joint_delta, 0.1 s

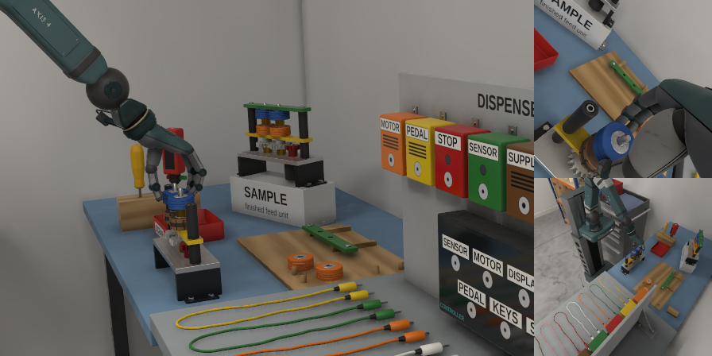R joints -3 6 134 3 0, 502 36 984, 0 0 -100, 100 4 0, 45, tips 15 17 124, 21 77 125, 4 77 125. Torso joints 625. Base. Camera 59 -1483 1320, 38 90 -20, 92 -40 -6

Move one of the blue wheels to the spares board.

R500500500500500485t501506499i500496499m500499500 B500500500
